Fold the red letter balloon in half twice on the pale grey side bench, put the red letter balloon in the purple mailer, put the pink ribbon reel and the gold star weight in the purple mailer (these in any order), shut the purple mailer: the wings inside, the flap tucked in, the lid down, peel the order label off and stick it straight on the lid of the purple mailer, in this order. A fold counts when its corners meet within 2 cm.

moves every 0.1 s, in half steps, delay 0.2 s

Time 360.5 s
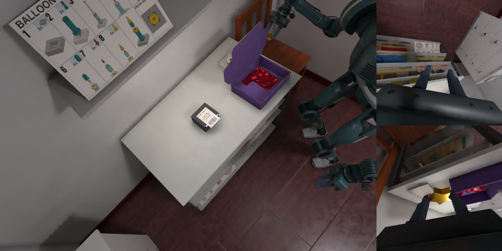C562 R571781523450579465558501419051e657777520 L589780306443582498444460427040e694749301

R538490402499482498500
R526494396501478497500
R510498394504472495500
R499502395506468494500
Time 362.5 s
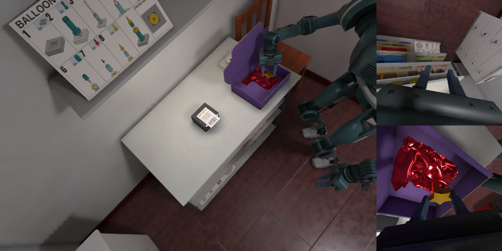C562 R560793462500594466600500498051e618766521 L589780306443582498444460428040e694749301

R509554506503490501500
R515544504503492501500
R522528504503494501500
R527520501503494501500
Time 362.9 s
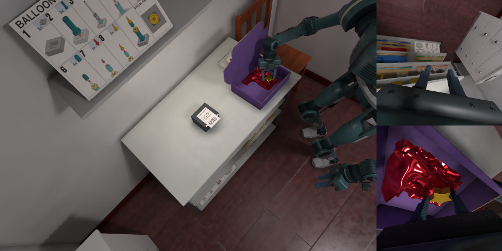C562 R562803464501595468600500504051e622768521 L589780306443582498444460428040e694749301

R527514501503496501500
R524512500502496499500
R522510500502496499500
R518512502504496499504
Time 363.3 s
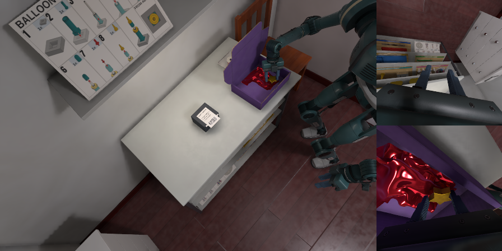C562 R567807464502595469600500508051e626769523 L589780306443582498444460428040e694749301

R511508502
R504502499500500500513
hold
hold
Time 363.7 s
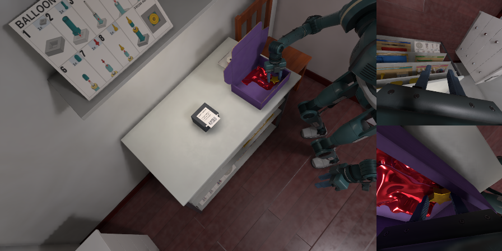C562 R570808464503596471600500510060e627769524 L589780306443582498444460428040e694749301

hold
hold
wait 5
R497490499
R496478501
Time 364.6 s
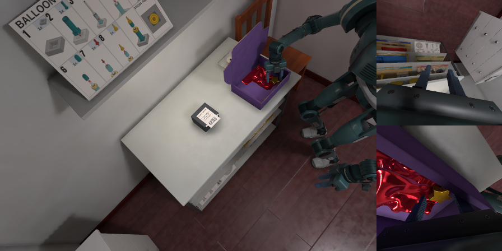C562 R570808464503596471600500509064e627769524 L589780306443582498444460428040e694749301

R491460501500502500500
R488448503497506499504
R482436505493514500500
R477432506488518501500
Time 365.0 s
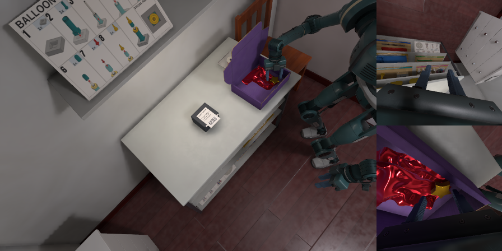C562 R568801464502595470600500507068e625768524 L589780306443582498444460428040e694749301

R477442506488518501500
R485458506492514498500
R491478504496508501500
R497494499498504501503
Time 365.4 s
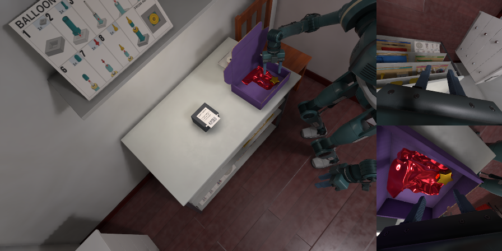C562 R564789466498593463600500495068e622766525 L589780306443582498444460428040e694749301

R500500500500500500500
hold
hold
hold
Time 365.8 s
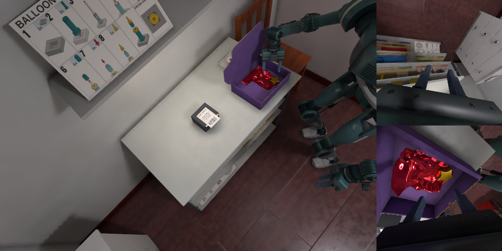C562 R563788466498593462600500494071e622766525 L589780306443582498444460428040e694749301

R515496514500504500500
R532490534501506497500
R553482553499510496500
R566478566499512496500
R570476576499512496500
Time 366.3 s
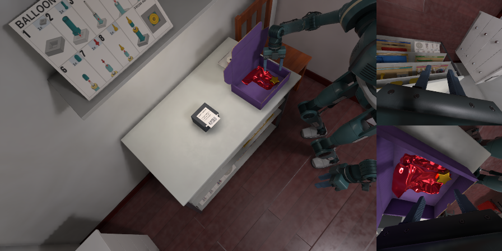C562 R568786470497593463600499491071e629764530 L589780306443582498444460428040e694749301

R563480578499512496500
R556486586498514497500e595464537
R547490591498516497500e592470525
R535494597498518497500e579484509
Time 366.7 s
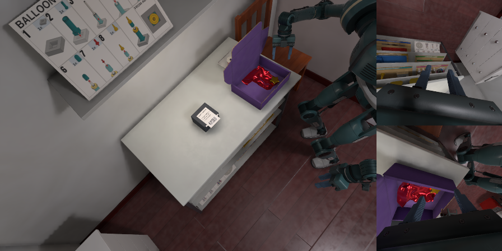C562 R581782487496593462598497481071e648756541 L589780306443582498444460428040e694749301

R522500601496520498500e568484505
R508506601494520499500e549488501
R492510602494520499500
R472514598494522502500
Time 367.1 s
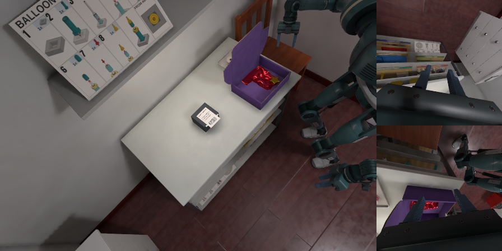C562 R588781507492592461595495468071e663753543 L589780306443582498444460427040e694749301

R457518590494524502500
R436522577493526504500
R419524562493526507503
R407524544494526509500
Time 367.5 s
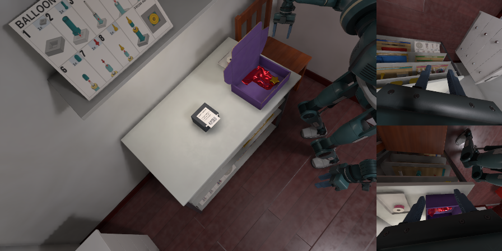C562 R581783527484589458588494454071e661753543 L589780306443582498444460428040e694749301

R400524527494524509500
R395522509494524509500
R391518496495524511500
R391514482495522511500
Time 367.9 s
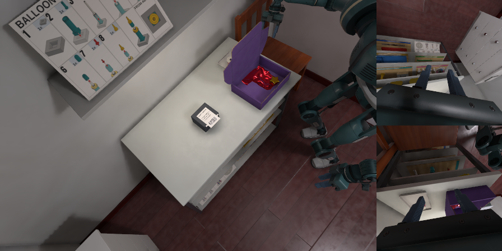C562 R561789535472586457579495439074e647752544 L589780306443582498444460428040e694749301

R392512472495520511500
R395512460495518511500
R398510453497518509500
R398508449497518509500
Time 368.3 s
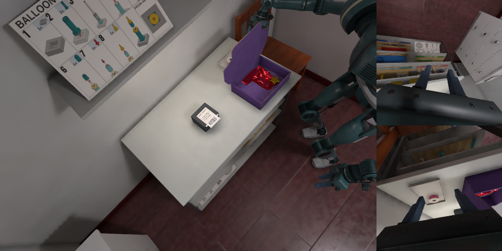C562 R539792531460582459569497428074e632755539 L589780306443582498444460428040e694749301

R401504451497516509500
R420504457497512509500
R442502467497510507500
R468502481
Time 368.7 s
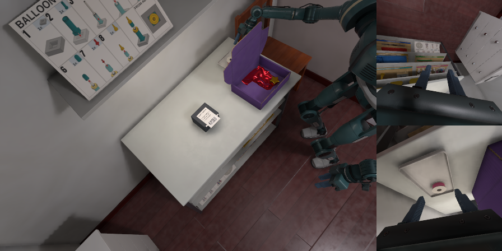C562 R519793520451578461561499421074e619759530 L589780306443582498444460428040e694749301

R486500493501502502500
hold
hold
R493520490
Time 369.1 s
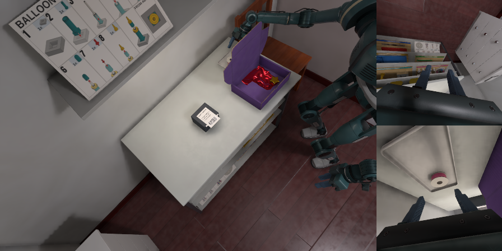C562 R513794517448577463558500419074e616759527 L589780306443582498444460428040e694749301

R486540483
R480550482
R480550485
R481550486
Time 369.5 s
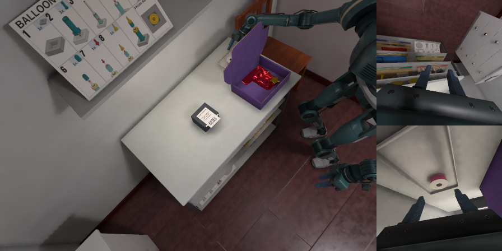C562 R511799515448577463558500419074e613761524 L589780306443582498444460428040e694749301

R484546487
R490528492
hold
hold
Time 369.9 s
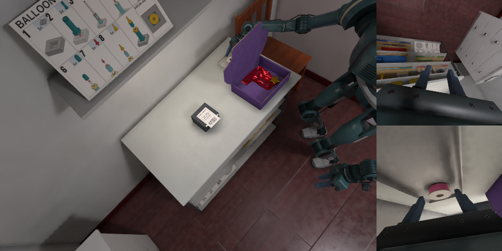C562 R508809512448577462558500419074e610762519 L589780306443582498444460428040e694749301

R502500499500500500482
hold
hold
hold
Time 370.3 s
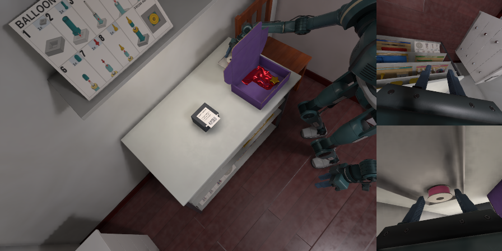C562 R508809512448577463558500419066e610762519 L589780306443582498444460428040e694749301

R500500500500500500485
hold
hold
hold
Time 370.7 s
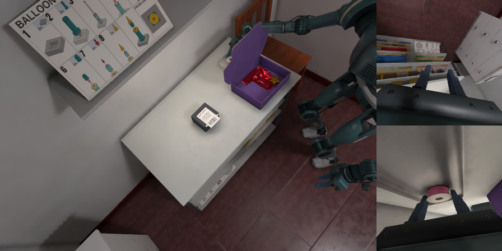C562 R508809512448577463558500419054e610762519 L589780306443582498444460428040e694749301

R500500500500500500490
R500500500500500500490
R500500500500500500490
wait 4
R502486499
R503470501
R512452507
R525444515
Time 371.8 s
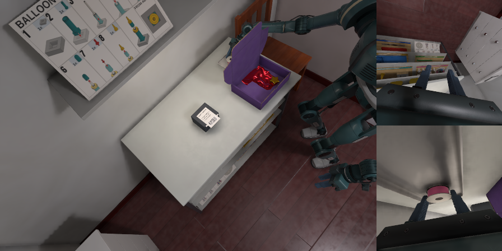C562 R508806512448577463558500419054e610762520 L589780306443582498444460428040e694749301

R549448530e549490547
R572460543e570490557
R587466550
R591470549
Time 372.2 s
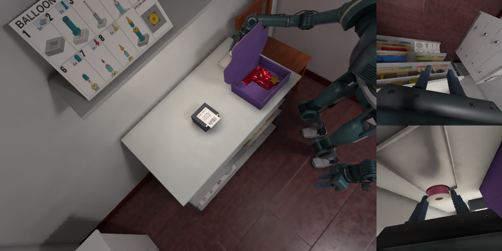C562 R518796518448577463558500418054e621760529 L589780306443582498444460428040e694749301

R593472548
R595472544
R599472539
R599474532499498498500
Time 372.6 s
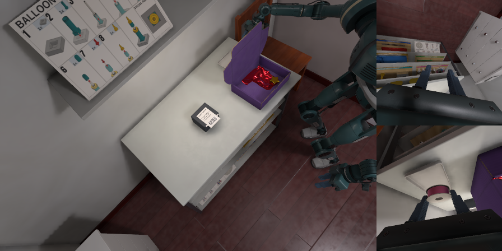C562 R537789528447577463558500418054e640757539 L589780306443582498444460428040e694749301

R598478516499496498500
R598478499500494500500
R595480477500494500500
R593480459499494498500
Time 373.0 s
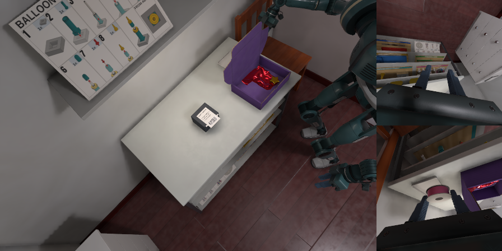C562 R558784532448577462560501420054e658757540 L589780306443582498444460428040e694749301

R582484440499490498500
R569486427500488500500
R554490413499484498500
R540494403499480498500
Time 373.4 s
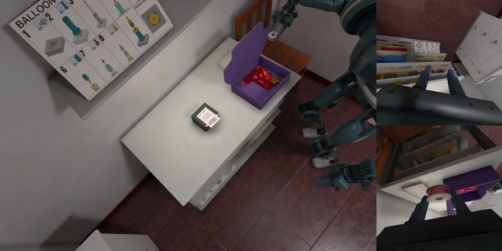C562 R575780520451577459565501424054e673761535 L589780306443582498444460427040e694749301

R523498395501478497500
R507500396502476499500
R489502399502472499500
R475506399502472499500
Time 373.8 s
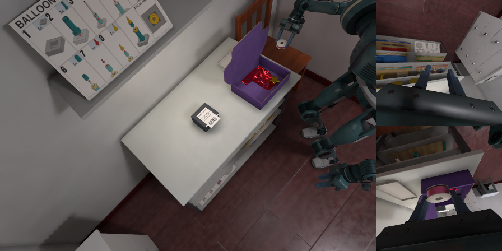C562 R581779499459578453576500435054e674761534 L589780306443582498444460428040e694749301

R459510400503470498500
R448512405503470498500
R441516412503474498500
R437520417503478498500
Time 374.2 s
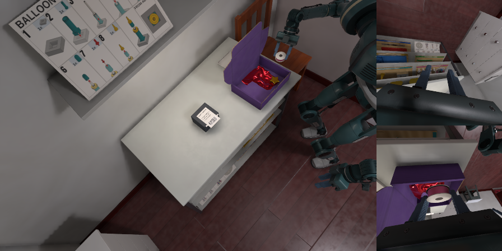C562 R574781478472580447588500453054e653759540 L589780306443582498444460428040e694749301

R432524421503482501500
R425526425503486501500
R422530427503490501500
R422530432503492501500
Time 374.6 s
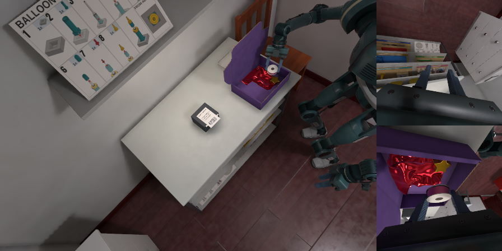C562 R560786461480582446594500466054e630763531 L589780306443582498444460428040e694749301

R435526443502492499500
R452520458502494499500
R475510478
R490502492
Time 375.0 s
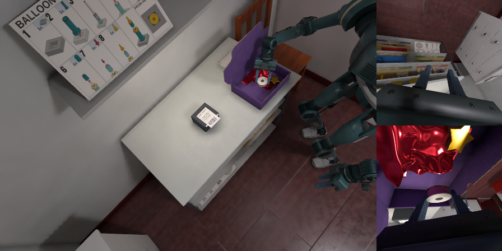C562 R547792449485583446596499471054e616767518 L589780306443582498444460428040e694749301

hold
hold
R492522496
R487544492
R486556490
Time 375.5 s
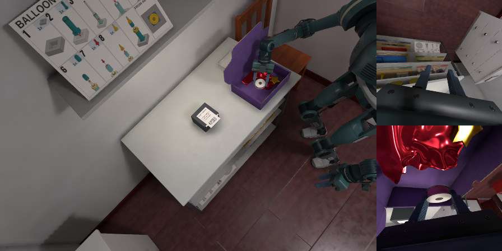C562 R546792448484583446596500471054e615768516 L589780306443582498444460428040e694749301

R484552491
R484552491
R484550491501500502504
R491530494
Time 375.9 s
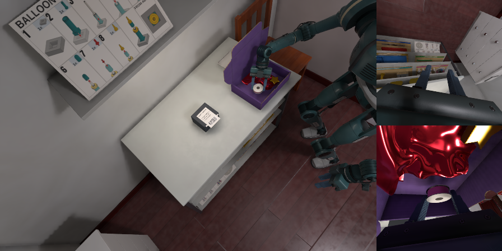C562 R543804446484583446596499471054e615770512 L589780306443582498444460428040e694749301

R497510499500500500518
R501504502
hold
hold
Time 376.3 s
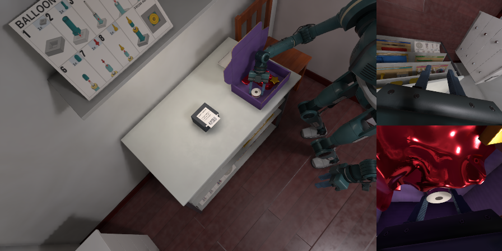C562 R541809445484583446596500471067e615771511 L589780306443582498444460428040e694749301

hold
hold
R499480503 L503496501508494497500
R502460506 L504492499517488496500
R503436512 L504488499525484495500
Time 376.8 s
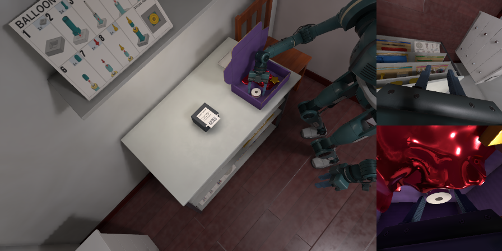C562 R541809445484583446596500471072e615771511 L589780306443582499444460427040e694749301

R506422515 L507486500530480491500
R506416515501498502500 L507484500535478491500
R506424513501494504497 L506482501537476490500
R507438503500482514500 L507480503540474488500
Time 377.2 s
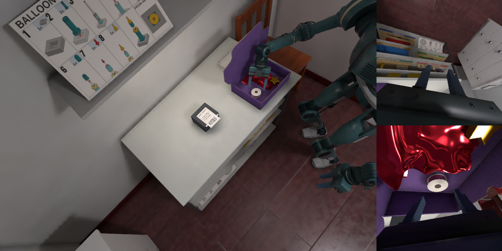C562 R542795447484583446596500471072e612767515 L591778306447584508453478414040e693750301

R508456494500468524495 L505480504540474488500
R508470487501458533500 L502480506539476486500
R510476483501454538497 L498480508538476484500
R511480481501452538500 L496478512536476483500
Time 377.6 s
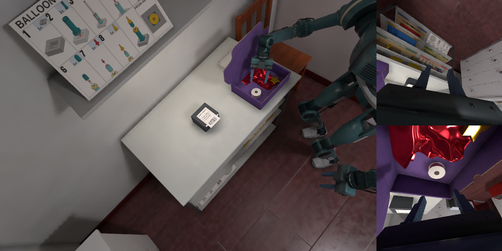C562 R544783448482581444598513487067e612765518 L592773307450584522470508405040e690750300

R511482481500452539497 L493478514538476481500
R511482481501450540500 L491476516537478480500
R514482481501450540497 L490476517536478478500
R512480482501450540500 L486474519535478476500
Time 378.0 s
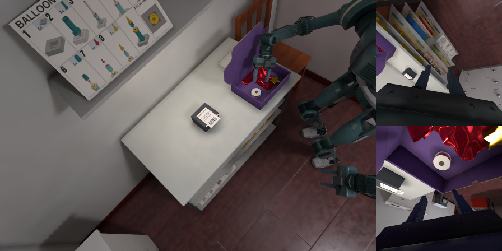C562 R546779444480575437589540521061e613764520 L590769309456581537490537408040e685748297

R512482482501452538496 L483474518535476476497
R514480481501452538500 L480472521534478475497e473462477
R514480481501452540500 L477470520531480471500
R514482481501450540500 L474468522530480470500
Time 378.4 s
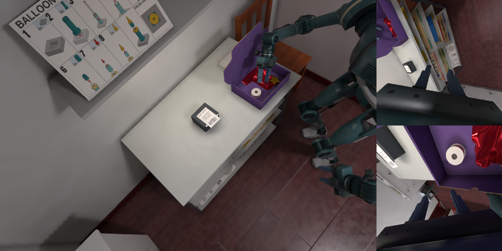C562 R549775440483571431561562549054e613763521 L587763313462577551513559421037e679742293

R512482482501452538494 L472468523530480470500
R512484485502456535500 L473470521527480472500
R513486487501460530500 L474472515522482475500
R513486487500462529497 L476472514519484475500e462488497
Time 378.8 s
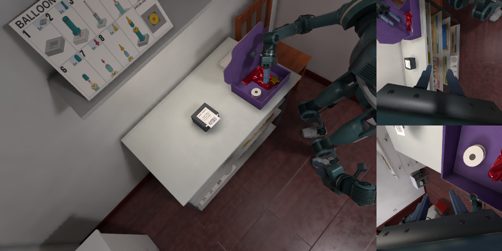C562 R551771436488567426520574564048e611762520 L582756318470572563538570439037e672729288

R512486485500462532500 L471468515520484472500e448528506
R512486485501460533497 L465468519521482471500
R513484487502456535500 L460462520519480468500
R514482485501454538500 L457454519520480465500
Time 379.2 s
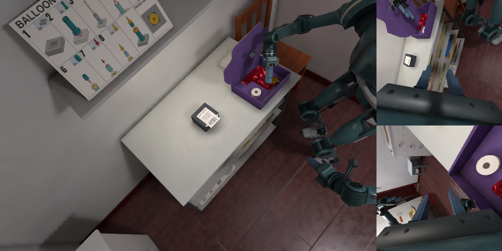C562 R554768433495565424484575565042e609761519 L576750321475567570559568456037e661731288

R515484483502452539500 L452448518520478465500
R513484484502450539496 L449448518519476463500
R514484485501450540500 L446446517519476463500
R514482485500450539500 L445442515517476462500
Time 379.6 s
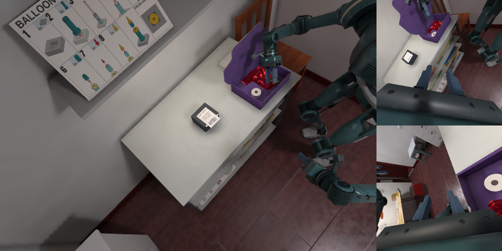C562 R557764430502565424444564553038e605760516 L567740325480562576580556477037e645735292

R516482484501450538500 L447440514517476464500
R515484483502450539500 L446436513515474466500
R514484485501452540500 L445436511515474468500
R513484487501452540500 L447436511513476469500
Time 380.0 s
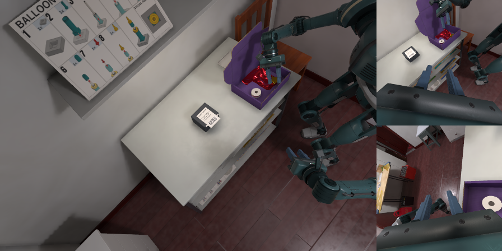C562 R560760426511567427413543526038e600757513 L555728328482556581594533498037e629730298

R514484485501452540500 L451438509513478472500
R512484485501452538500 L454442507512478475500
R509488489501460530500 L463452506510482479500
R507490493501470523500 L472464505507486486500
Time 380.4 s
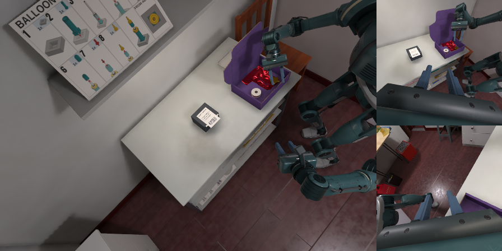C562 R563757423515572432401514493038e596754510 L544715330480552583598511517037e617721304

R505496497500484514500 L483478504504492492500
L494492502
hold
hold
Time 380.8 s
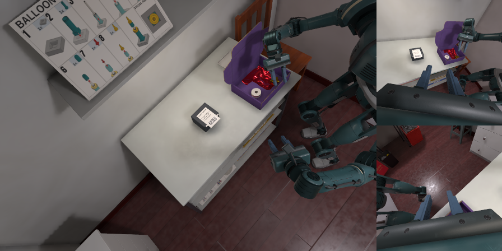C562 R564755422517574435403500474038e594753508 L539708331478550584597500525037e613717307

hold
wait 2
L501500497
hold
hold
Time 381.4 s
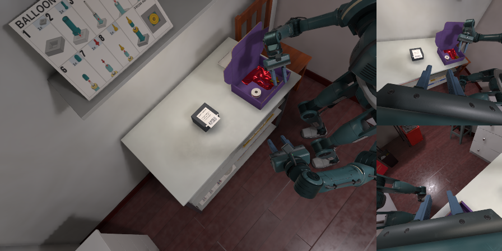C562 R564756422517574435403500475038e594753508 L539708331478550584597500525037e614717306

hold
B500501498
B500504492
B501507483
B501511473
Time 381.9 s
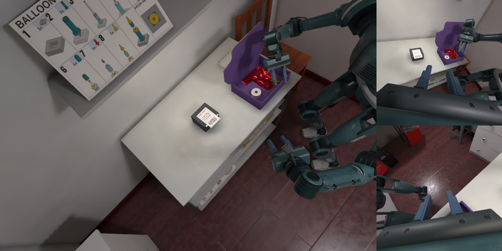C562 R564756422516574435403500476038e595753508 L539708331479550584597500524037e613717306

B501515463
B502520454
B502523446
R499500498 B503526439
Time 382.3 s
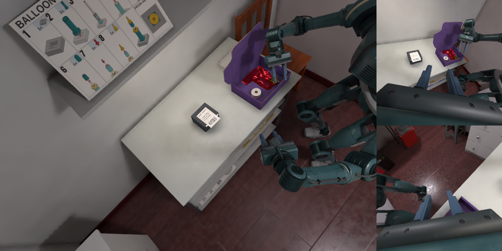C562 R565755427509574434401500486038e604753510 L530708339488550586599500514037e601717307

B503528433
B504531427
B504532423
B504533420
